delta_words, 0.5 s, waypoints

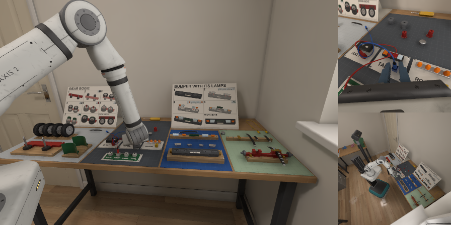R -196 387 703, -28 57 77, 94 0 34, 20. Base. Camera 425, -1 32 95, 100 4 0

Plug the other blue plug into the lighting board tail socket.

R up 36 near 17 ccw 5 tipright 7
